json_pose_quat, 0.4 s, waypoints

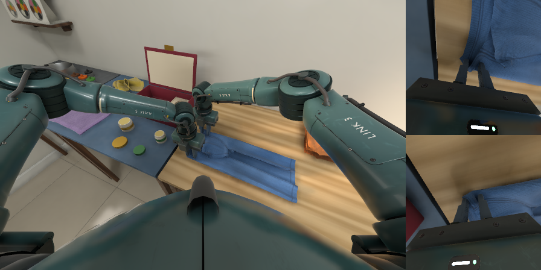R 542 -11 816, -2 -6 -100, -41 -91 6, 22. L 417 48 815, -1 -5 -100, -39 -92 5, 23. Base. Head 0 49. Camera 106 0 1289, 66 0 -75, 0 -100 0
{"right": {"position": [0.542, -0.011, 0.816], "rotation": [0.030, 0.977, -0.209, -0.002], "gripper": 0.022}, "left": {"position": [0.417, 0.048, 0.815], "rotation": [0.026, 0.979, -0.201, -0.002], "gripper": 0.023}, "base": [0.000, 0.000, 0.000], "head": [0.001, 0.851]}

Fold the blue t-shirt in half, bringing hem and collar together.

{"right": {"position": [0.540, -0.017, 0.812], "rotation": [0.030, 0.978, -0.209, -0.003], "gripper": 0.012}, "left": {"position": [0.415, 0.042, 0.812], "rotation": [0.028, 0.979, -0.201, -0.006], "gripper": 0.012}}
